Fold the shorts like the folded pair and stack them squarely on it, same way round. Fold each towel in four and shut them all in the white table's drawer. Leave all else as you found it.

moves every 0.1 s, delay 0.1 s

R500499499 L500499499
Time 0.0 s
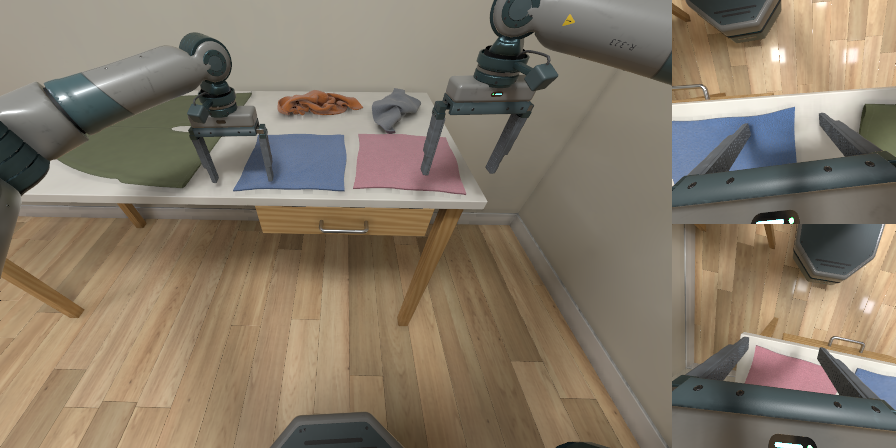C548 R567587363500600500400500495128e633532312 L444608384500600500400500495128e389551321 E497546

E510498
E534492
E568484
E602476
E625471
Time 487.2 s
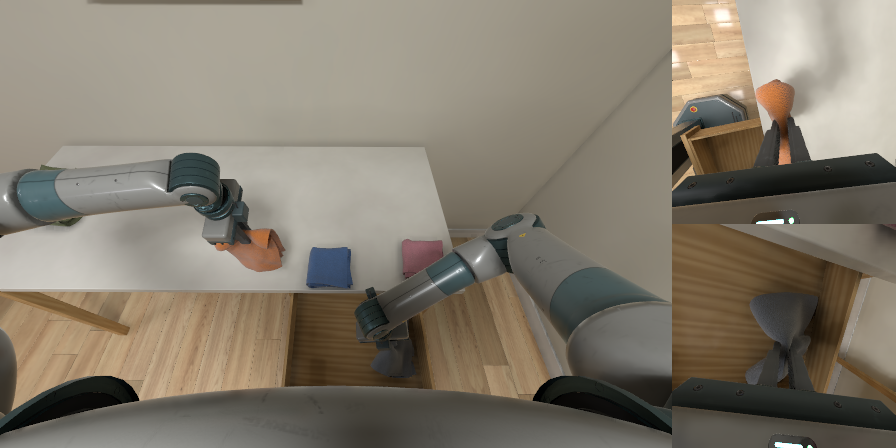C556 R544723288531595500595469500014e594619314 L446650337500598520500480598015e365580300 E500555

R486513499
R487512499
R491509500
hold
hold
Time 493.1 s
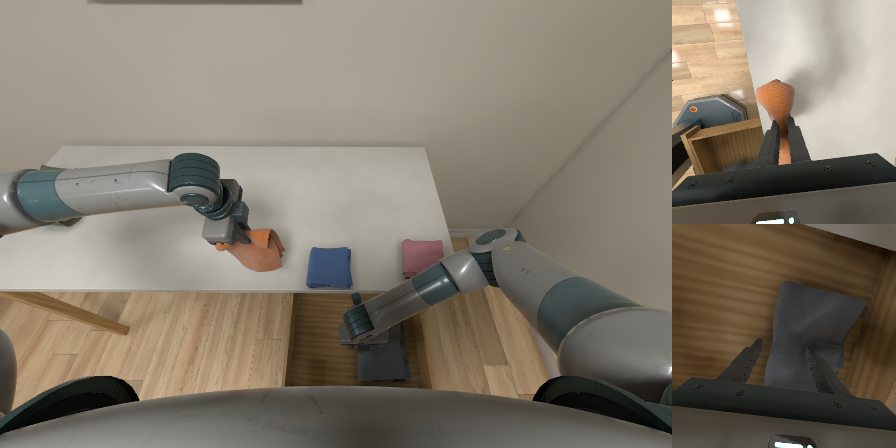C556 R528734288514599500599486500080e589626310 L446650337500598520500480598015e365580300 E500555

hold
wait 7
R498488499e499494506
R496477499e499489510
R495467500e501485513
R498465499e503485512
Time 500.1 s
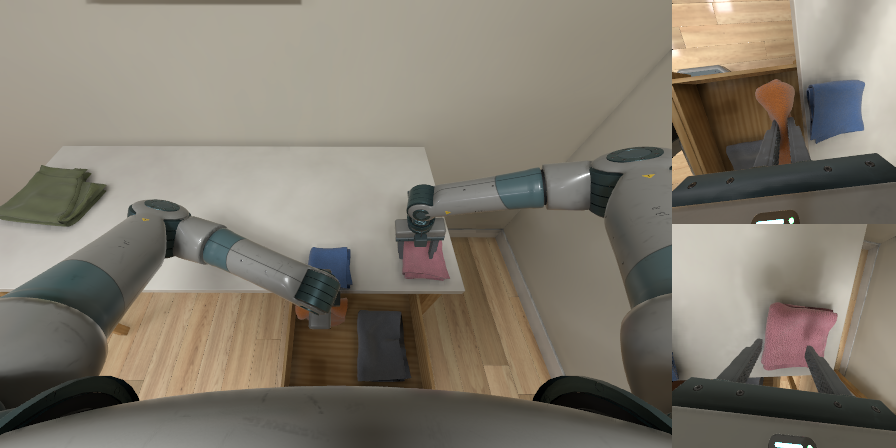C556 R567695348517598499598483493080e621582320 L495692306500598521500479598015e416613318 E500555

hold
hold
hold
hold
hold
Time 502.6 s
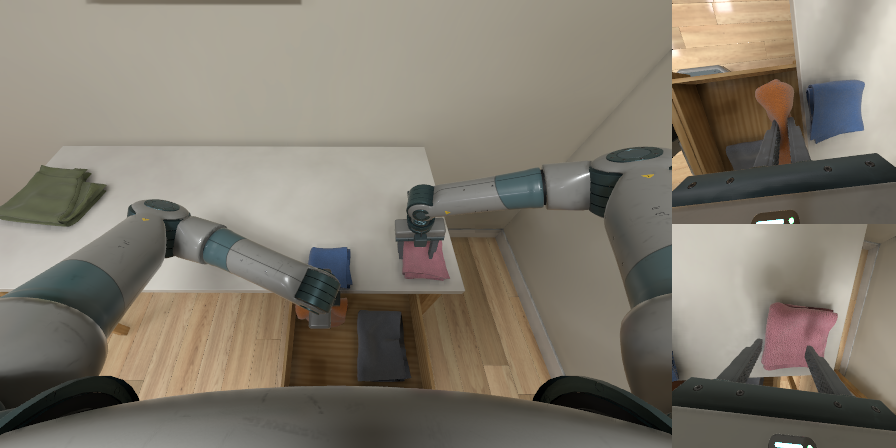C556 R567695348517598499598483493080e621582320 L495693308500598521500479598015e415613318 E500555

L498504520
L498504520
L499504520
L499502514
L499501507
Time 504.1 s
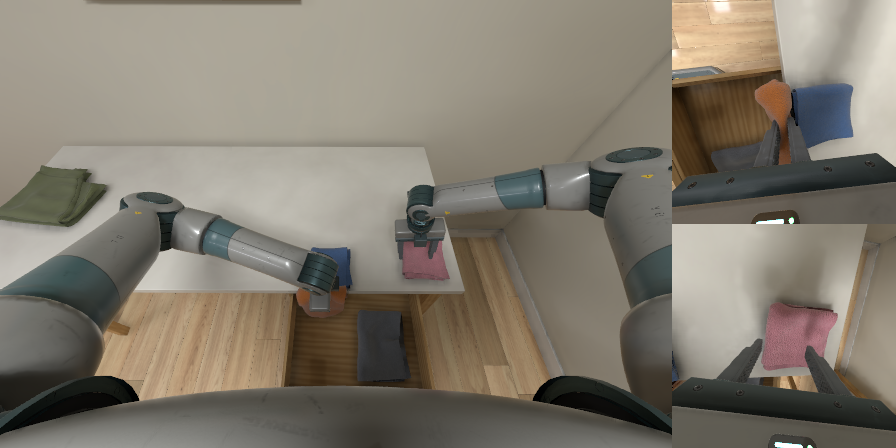C556 R567695348517598499598483493080e621582320 L494695317500598521500479598015e414610320 E500555

L500517493499499500500
L500522487
L500520482499499500500
L500517476
L499516473499499499500
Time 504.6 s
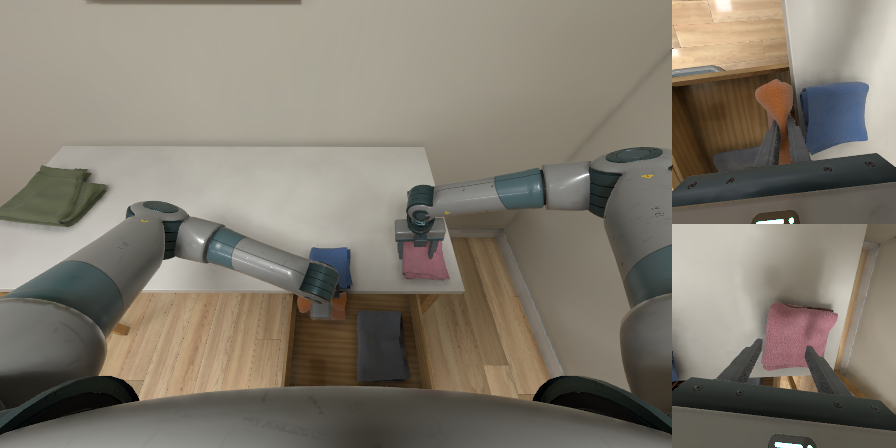C556 R567695348517598499598483493080e621582320 L494703312499598520500480598015e415615317 E500555

L499516473498499499500
L499516473
L499517474498499500500
L499517475e505513491
L499518476498499500500
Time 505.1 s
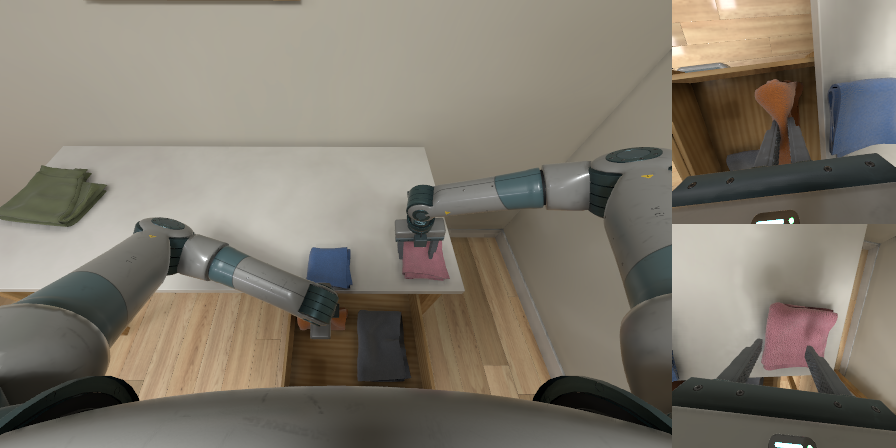C556 R567695348517598499598483493080e621582320 L494710301500598518500482598015e416622312 E500555

L499519476
L499519476
L500520476498499500500
L500520477
L500521477498500500500
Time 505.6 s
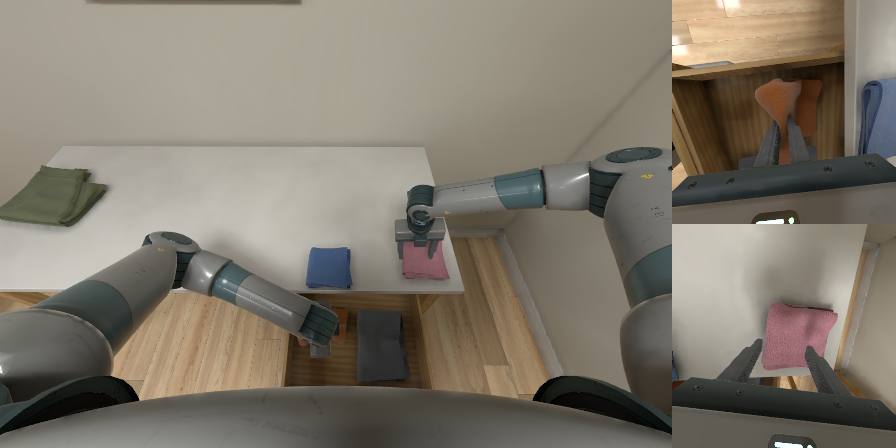C556 R567695348517598499598483493080e621582320 L494718292500599516500484599015e418628307 E500555

L499521478
L499521478498500499500
L499521478
L499520479498499500500
L500514484
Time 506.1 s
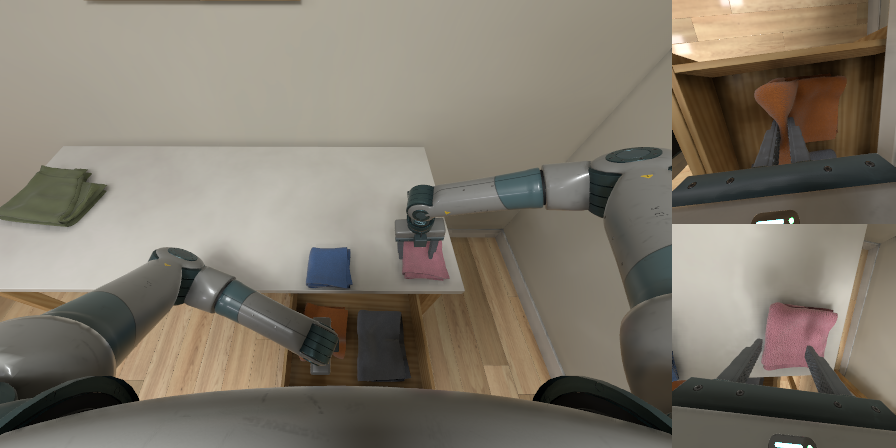C556 R567695348517598499598483493080e621582320 L494727283500599514500486599015e419634301 E500555

L500507491499499500500
hold
L499500499
hold
hold
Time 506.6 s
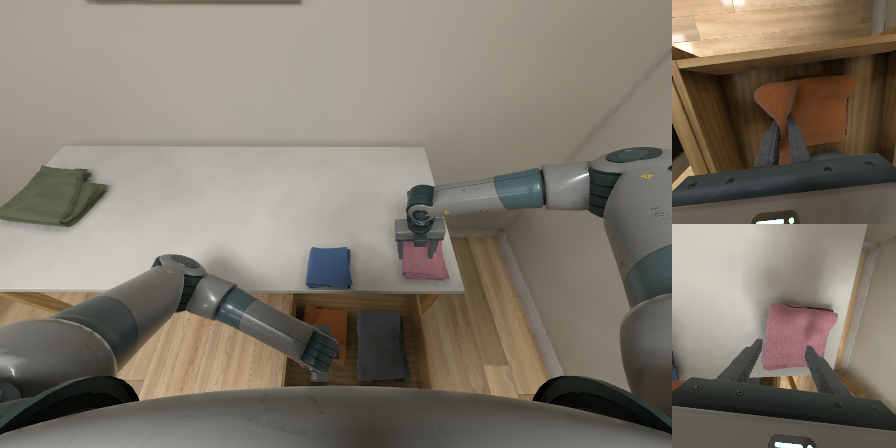C556 R567695348517598499598483493080e621583320 L494729282500599514500486599015e419636299 E500555

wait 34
L500501497499500500500
L500503496
L499504494
L499505494
L499505494e502501500
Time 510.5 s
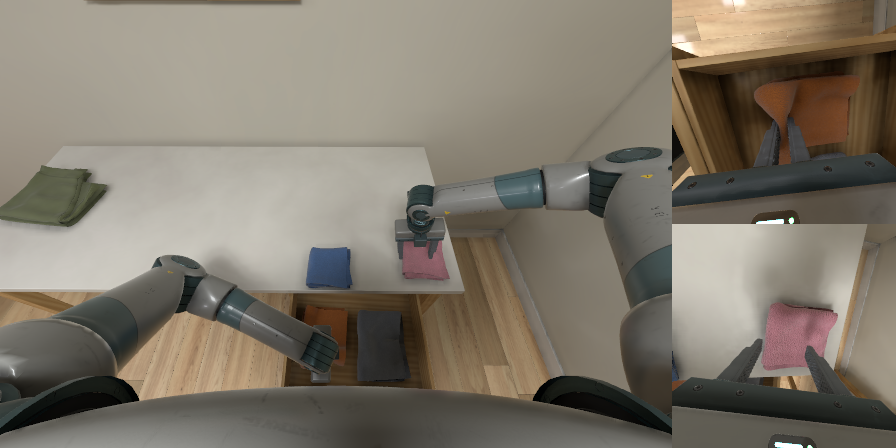C556 R567695348517598499598483493080e621583320 L494730281500599514500486599015e419636298 E500555

L499506494499499500500
L500506495
L500506495498500500500
L500506495
L499506496
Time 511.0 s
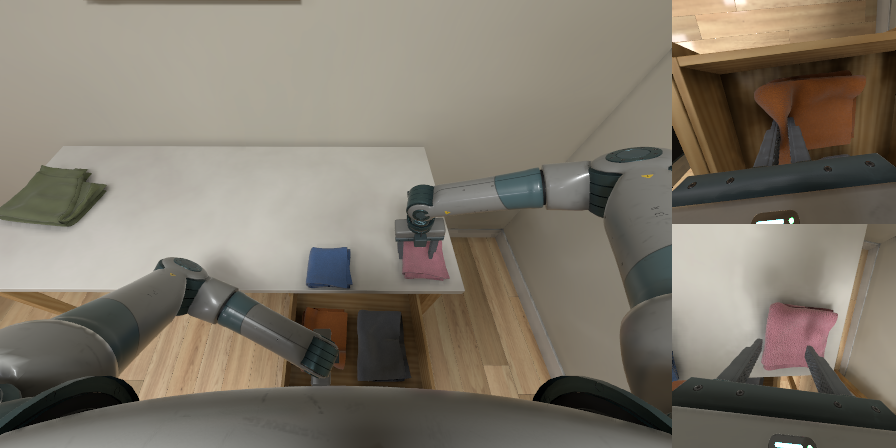C556 R567695348517598499598483493080e621582320 L494732279500599513500487599015e420637298 E500555

L499506496
hold
hold
hold
hold
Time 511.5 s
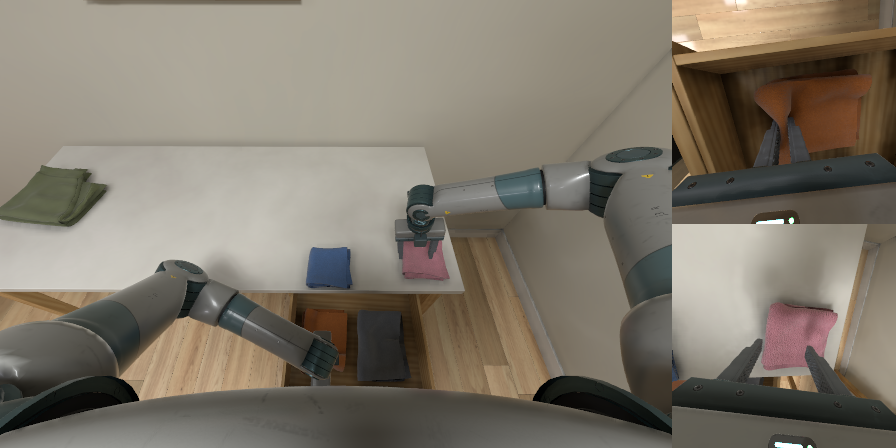C556 R567695348517598499598483493080e621582320 L494734278500599512500488599015e420638297 E500555

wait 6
L500499494497499500540
L500498489496500500540
L500497484494500500533
L499496484494500500500
L499497488
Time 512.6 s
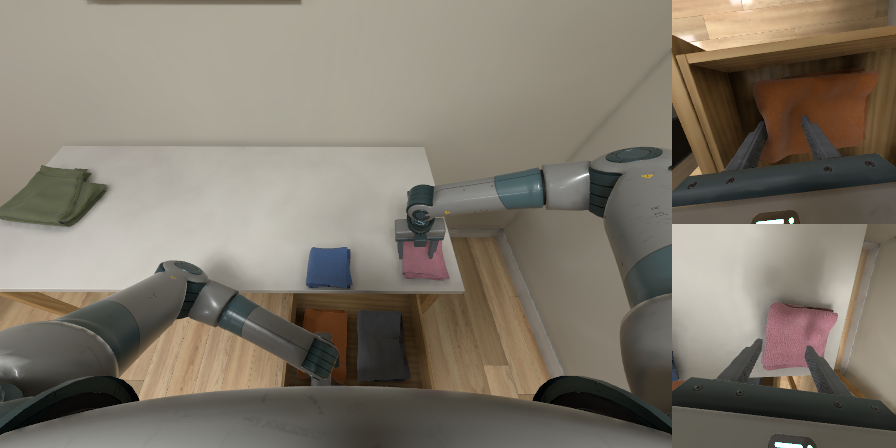C556 R567695348517598499598483493080e621582320 L494734274500600507500493600064e420638297 E500555

hold
hold
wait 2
L499487498
L499475497
L500465497e496489512
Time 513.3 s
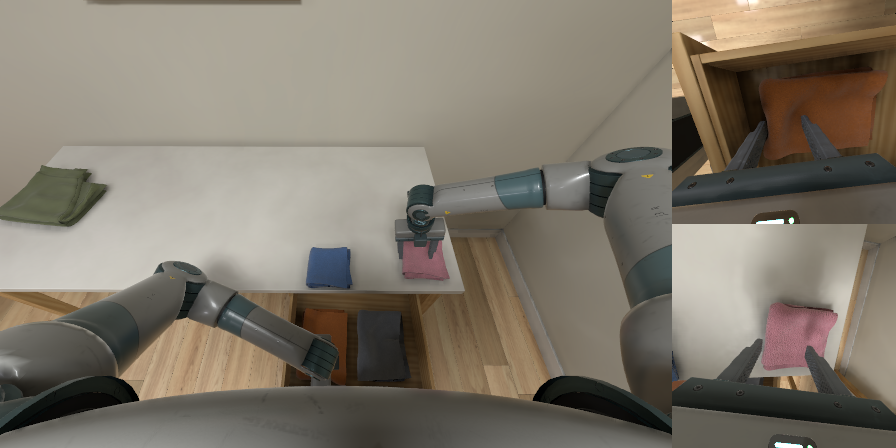C556 R567695348517598499598483493080e621582320 L494732272500600505500495600064e419637297 E500555

L499462499e497488514
L500462503e498486516
L499464505e497486515
L500474505
L499486502
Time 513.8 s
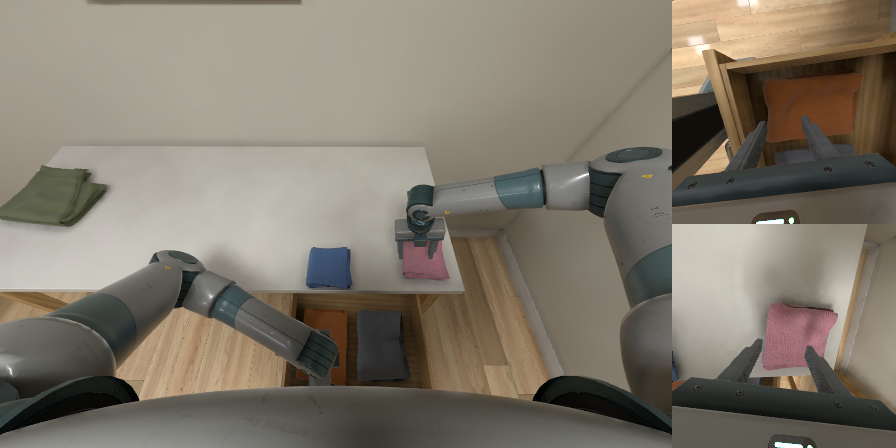C556 R567695348517598499598483493080e621582320 L494717273500600505500495600064e418633302 E500555

hold
hold
hold
L499488502500500500516
L498477506500501500500
L497468510500506499500
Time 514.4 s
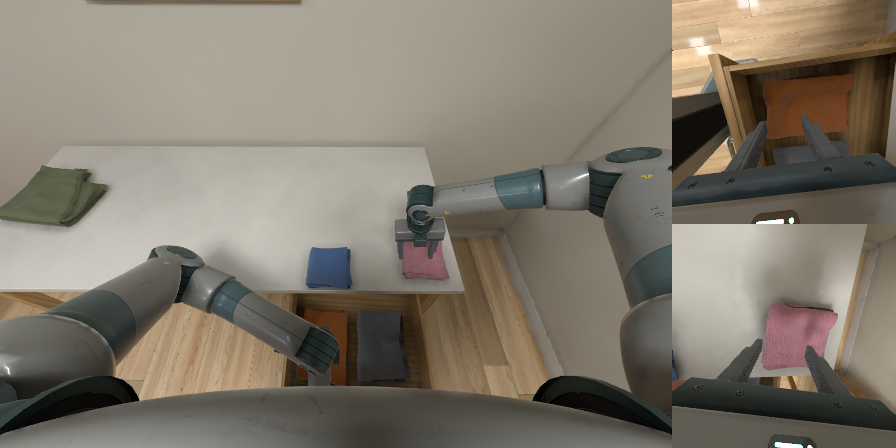C556 R567695348517598499598483493080e621583320 L494713274500600505500495600080e418631304 E500555

L497466512501512499500
L497466514501517499500
L497468516501520499500
L496471520501522499500e495463529
L496474524501522498500e493460529
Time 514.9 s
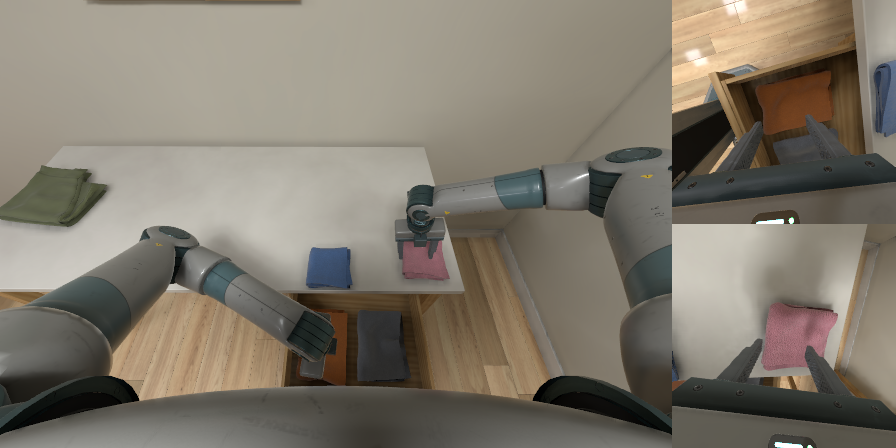C556 R567695348517598499598483493080e621583320 L493700280502600506519494598080e416620313 E500555

L495478528501522498500
L495482530501522498500
L495484532502522499500
L496486533502522499500
L496488533502522499500
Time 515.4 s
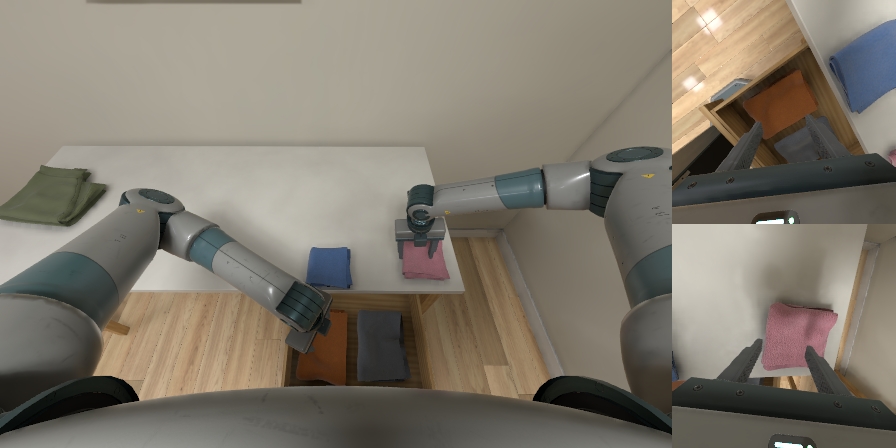C556 R567695348517598499598482493080e621582320 L491691292507600506549491587080e412604323 E500555

L496490534501522498500
L495491534501522498500
L496492535501522498500
L496493535501522498500
L497495535502521499500
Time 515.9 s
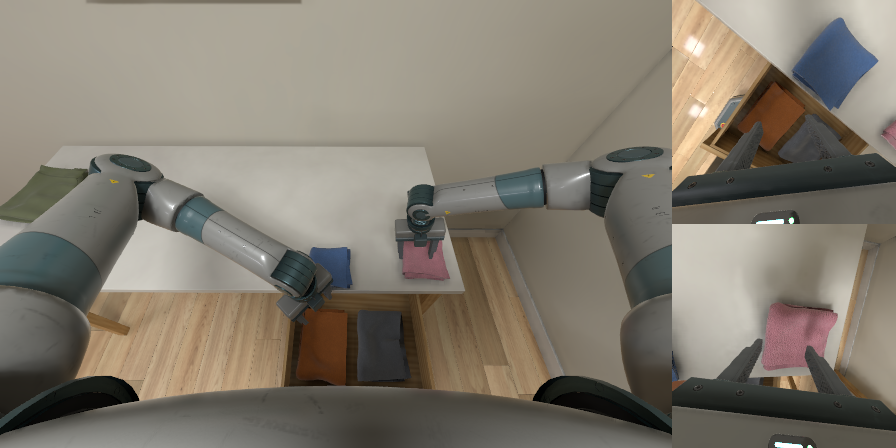C556 R567695348517598499598482493080e621582320 L490688306511599505573489567080e408589328 E500555

L497498535502521499500e498468509
L498500534502522499500e501470509
L498502535501522498500e502471508
L498504535501522498500e503478506
L498506535501522498500e501487503
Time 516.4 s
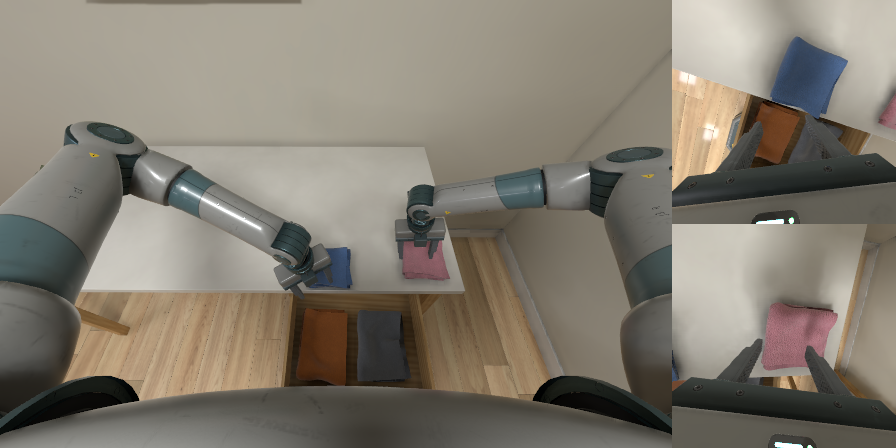C556 R567695348517598499598483493080e621582320 L489688321514599503590486541080e408577331 E500555

L498508534502522498500e499497500
L498510533502522498500e502498501
L499511532502522498500e505499502
L500513532502522498500e507503502
L500513530502521499500e505509500
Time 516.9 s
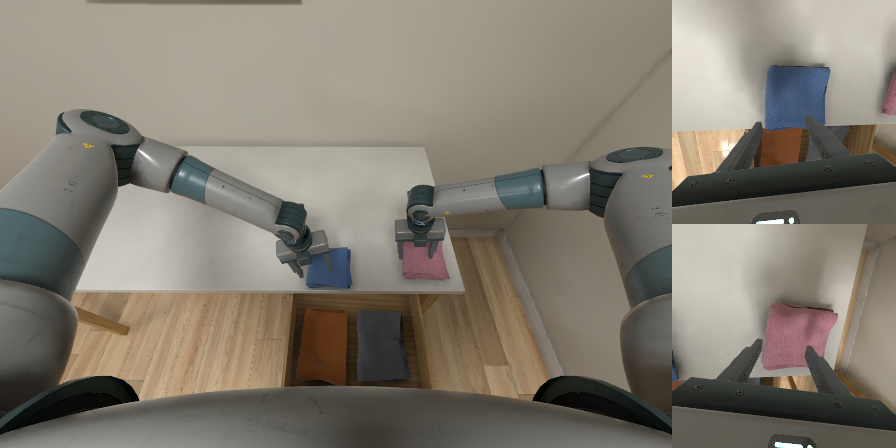C556 R567695348517598499598482493080e621582320 L488692335517599500598483511080e409575332 E500555

L499510521502515499500e502512498
Le502507499
hold
hold
L500499499
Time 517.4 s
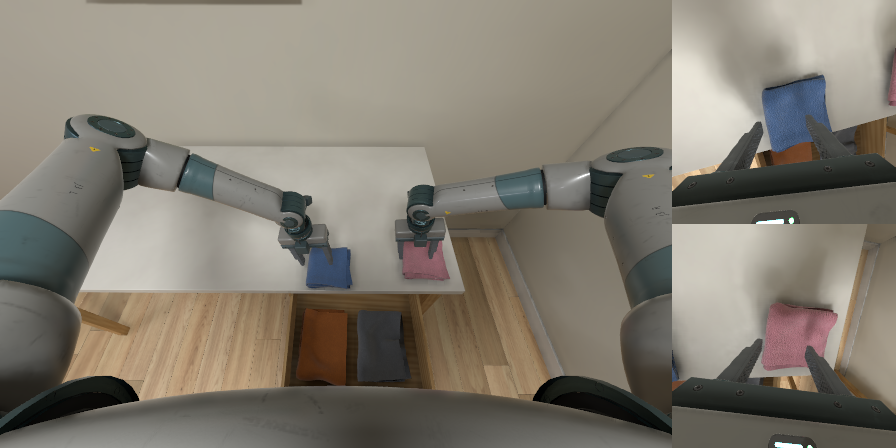C556 R567695348517598499598482493080e621582319 L488695342518598499598482495080e409578331 E500555

hold
R500504499500500499500 L500504499
R500512499500501499500 L499513498500499500500
R500520499500502499500 L498521496500498500500
R500525500500503499500e487515503 L498525496500498499500
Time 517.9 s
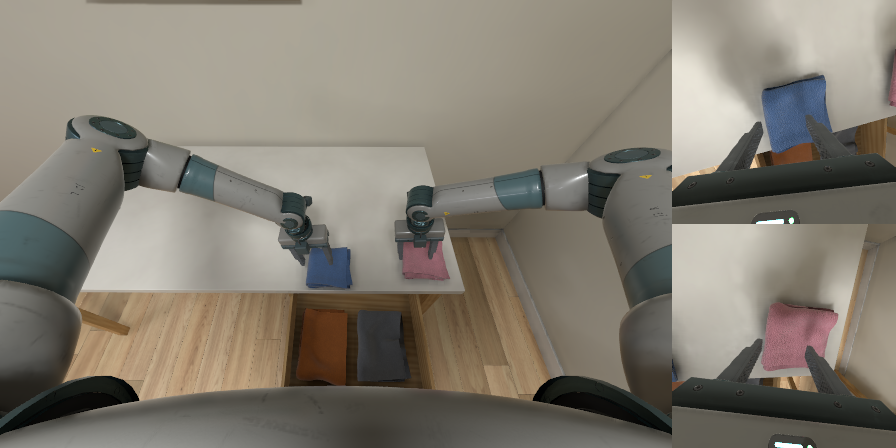C556 R567697348518598499598482493080e620585320 L488697342518598499598482495080e409580331 E500555

R500522500 L498521497500498499500
L499513498
R500505499 L499505499
hold
hold
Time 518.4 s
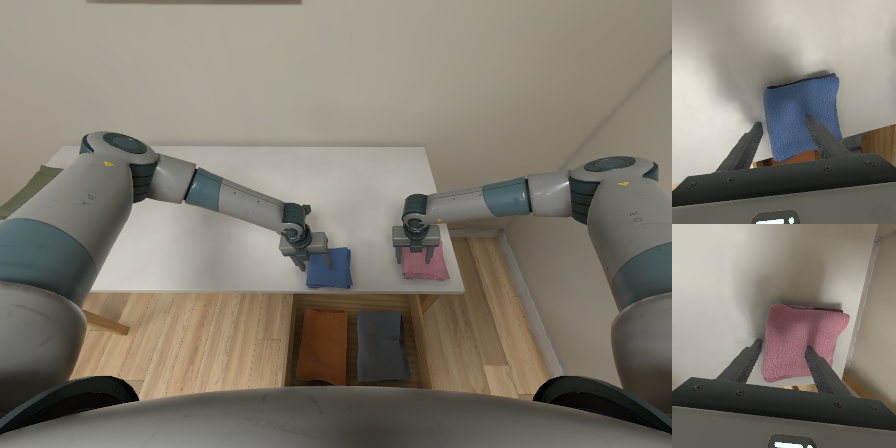C556 R568704348519598498598481491080e617588320 L488704341519598499598481498080e410585330 E500555

hold
R500500499 L500500499
R500501499 L500501499
hold
R500501499 L500501499
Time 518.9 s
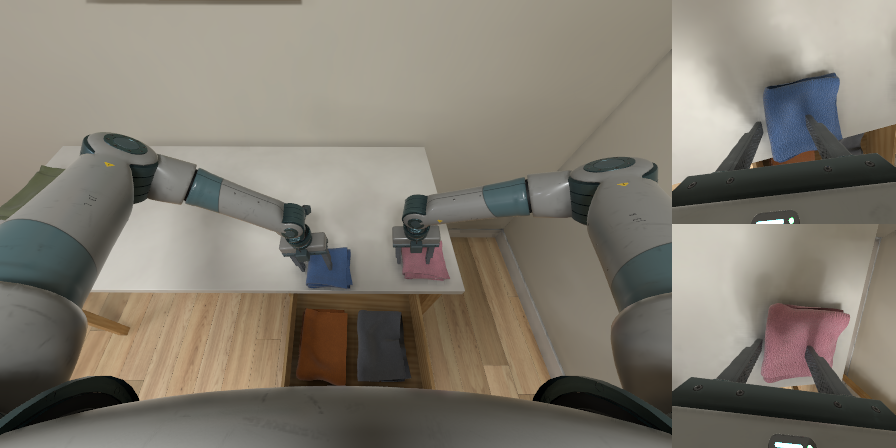C556 R568705348519598498598481491080e617588320 L488705341519598499598481498080e410585330 E500555

R500502499 L500501499
L500502499
R500502499
L500501499
hold
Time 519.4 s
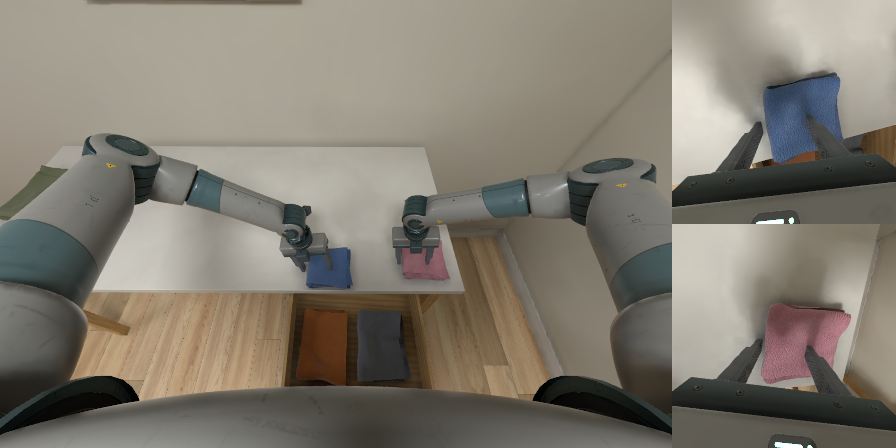C556 R568705348519598498598481491079e617588320 L488705341519598499598481498080e410585330 E500555

hold
R503501498500500498480 L503501499500500498479
R507501498499500495500 L507500499500500495500
R509500498499500494496 L509500498500500494500
hold
hold
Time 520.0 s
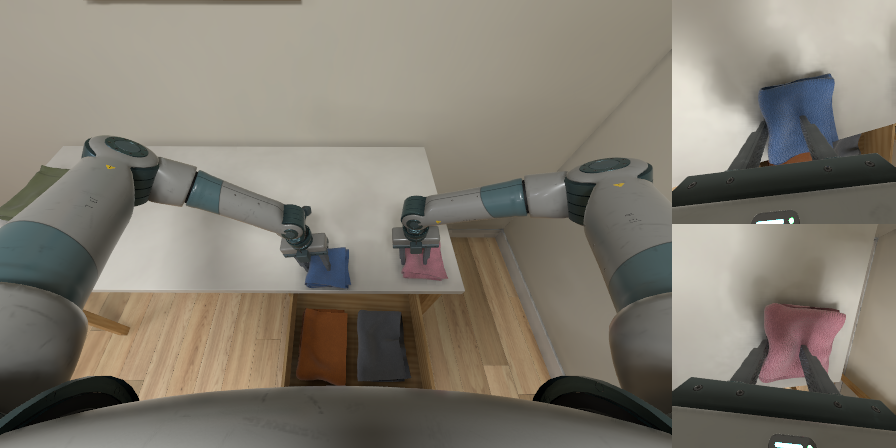C556 R569705348522597498597478491058e616588321 L490705341523597499597477498059e409586329 E500555

L502500499
hold
hold
hold
hold
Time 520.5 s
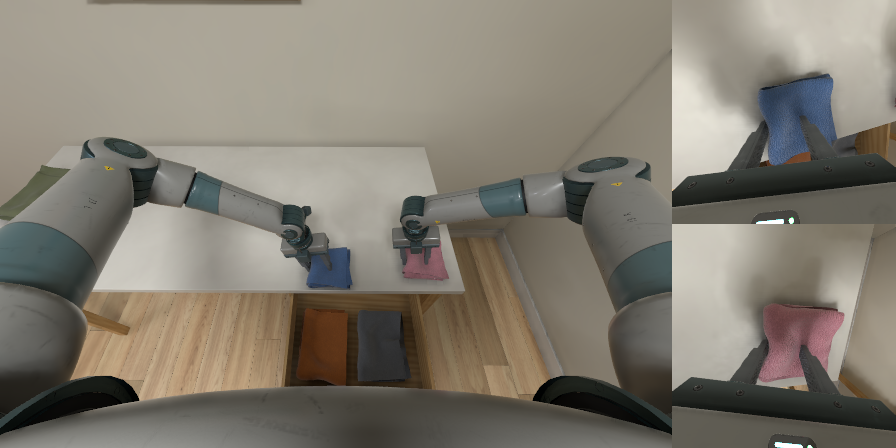C556 R570705348523597498597477491058e616588321 L490705341523597499597477498059e409587329 E500555

R503501499500500498490 L501500499500500499490
R507501499500500495490 L505500499500500495490
R510500498499500492490 L509500499499500492490
R509499498499501492500 L507500499499500493490
L506500498500500495490
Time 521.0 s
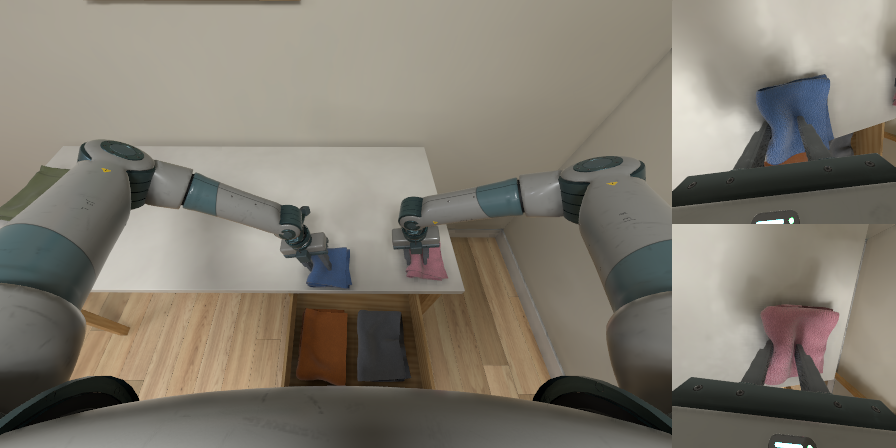C556 R572705348529596497595470491040e614589322 L492705341529596499596471498048e407588328 E500555

R502500499 L504501498500500497490
hold
L501500499500500500503
hold
hold
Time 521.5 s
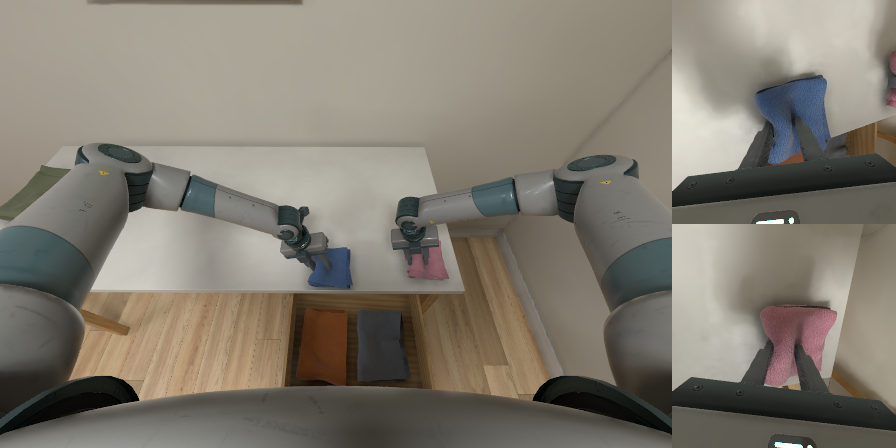C556 R572705347531595497595469491041e613589323 L493705341531595499595469498041e407588328 E500555

hold
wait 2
R505501499500500497490 L502501499500500497490
R509501499500500492490 L507501499500500493490
R511501498499500490490 L508500499500500491490
R506499499500500493490 L507499499500500493490
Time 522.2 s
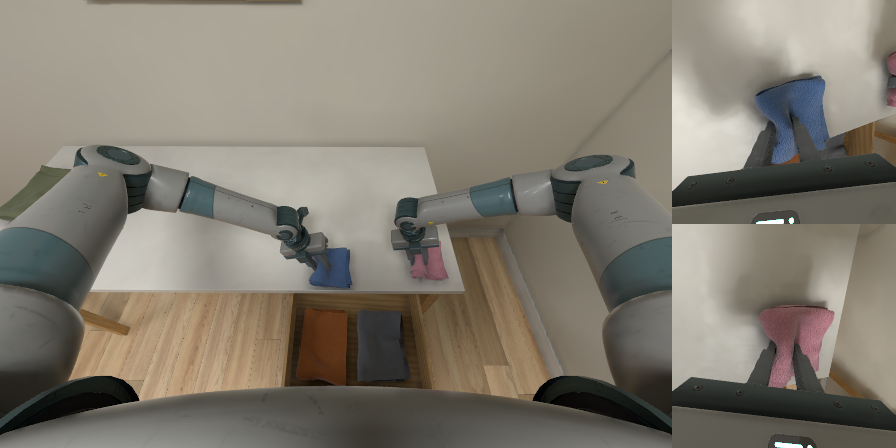C556 R574705348536593497593464491031e611589324 L494705341536593499593464498030e405589327 E500555

R504499499500500496490 L503499499500500496490
R502499499500500499490 L501499498500500499490
R501500499500500500490 L501500498500500500490
R500501499500500500491 L500501498500500500490
R500502499500500500491 L500501498500500500490
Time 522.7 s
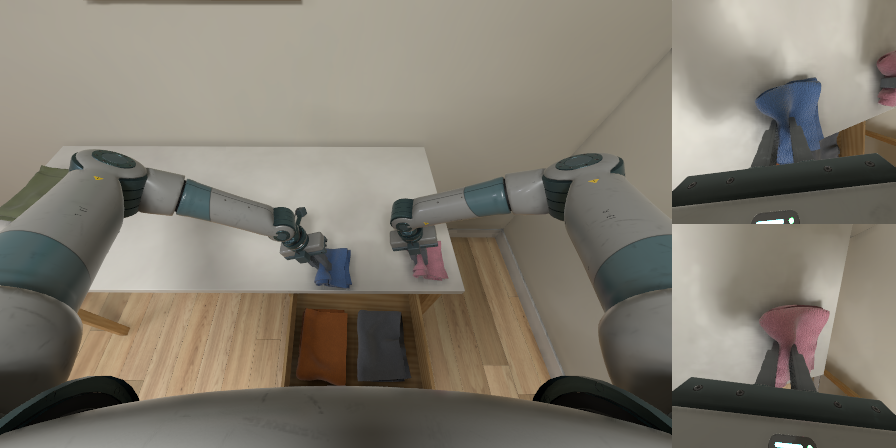C556 R575705347540592496591460491017e609589324 L495705341539592499592460498017e404590326 E500555

R500502499500500500492 L499501498500500500492
R500502499500500501492 L499501498500500501492
R500501499500500501492 L499501498500500501492
hold
hold
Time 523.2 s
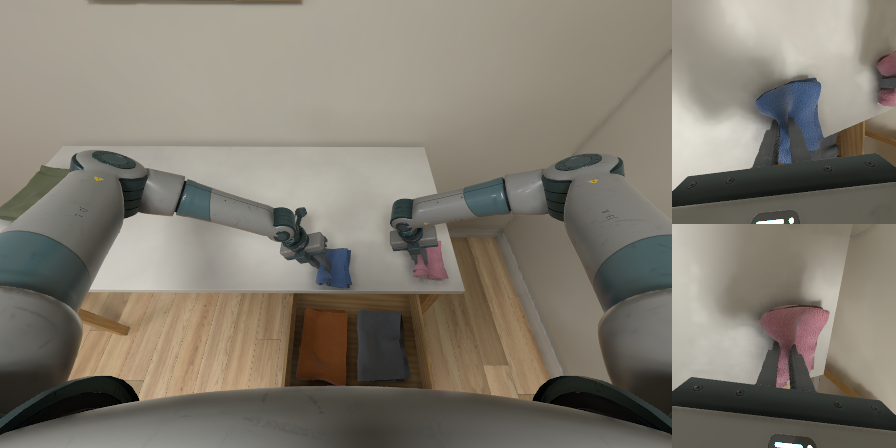C556 R575705347540592496591460491016e609590324 L495705341540592499592460498016e404590326 E500555

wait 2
R502492499500500502500 L502492498500501502500
R505483499 L505483498500501503500
R509475499501500503500 L509475498500501505500
R511472498501500504500 L511471498500500505500
R513471497 L513470498500500505500
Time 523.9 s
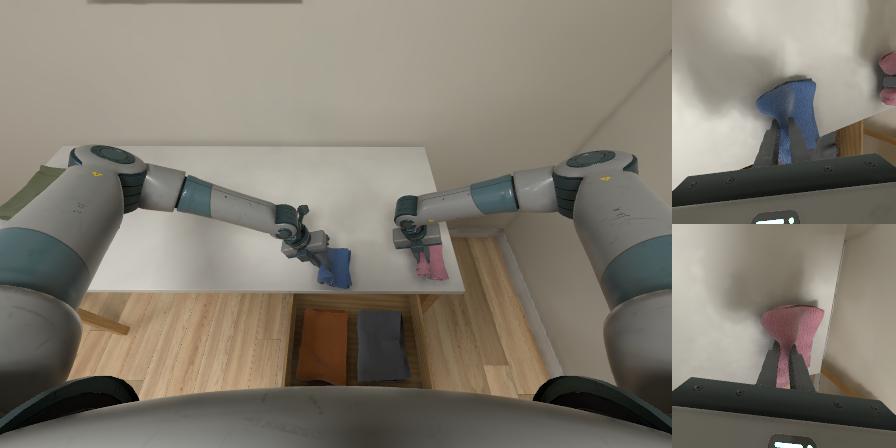C556 R577700347538593497592462491016e615585322 L497700341537593499593463498016e406586327 E500555

R513471497500500504500 L512470498500500504500
R510470498500500503500 L510471498500500504500
R506470498500500503500 L506471498500500504500
R502470499500500503500 L503470499500501505500
R500469499500500503500e511480497 L500470499500501505500
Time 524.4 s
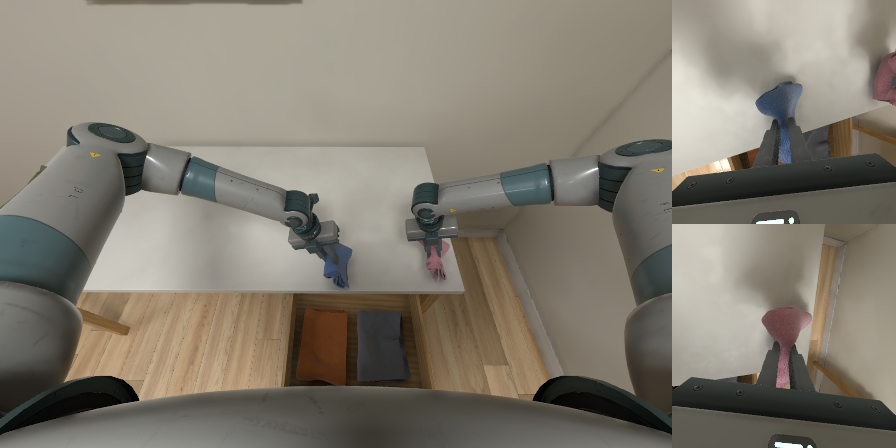C556 R581688347533594497594467491016e624577319 L501688340531595499595469498016e409578331 E500555

R499469499500500504500e512479496 L499469499500501505500
R499470499 L499470498500500504500
R499478499 L500478498
hold
R500495499500499501500
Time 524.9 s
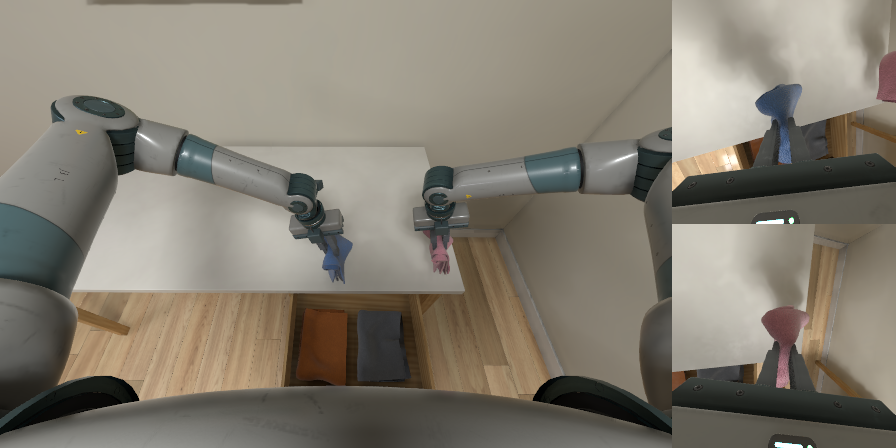C556 R581677347529596497595471491016e628570318 L501677341526597499597474497016e410570333 E500555

hold
hold
L499499499501500501500
hold
hold
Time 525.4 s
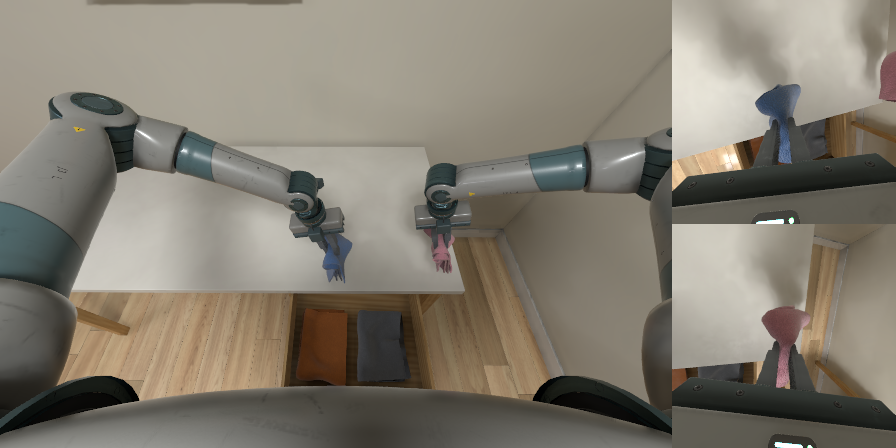C556 R581677347529596497595471491016e629570317 L501677340525597499597475497016e410570333 E500555

hold
hold
hold
hold
hold
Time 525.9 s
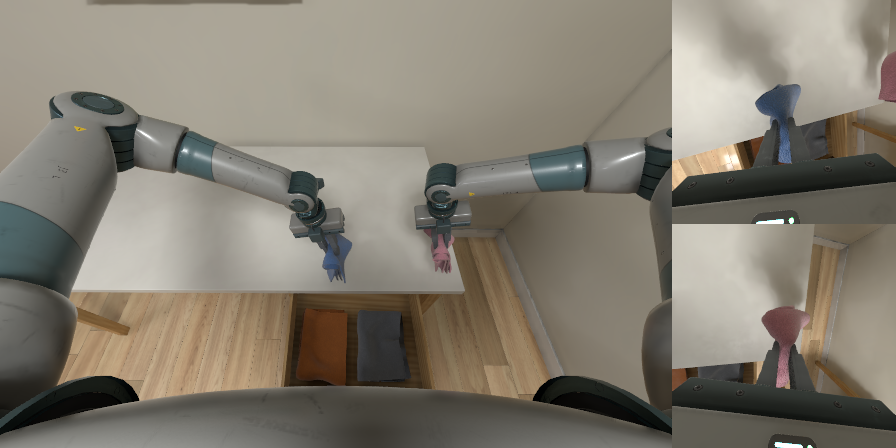C556 R581677347529596497595471491016e629570317 L501677340525597499597475497016e411569333 E500555

hold
hold
R498499497 L499499499500499500500
R492497489 L496498498500494500500
R486496479 L493497496500488500500
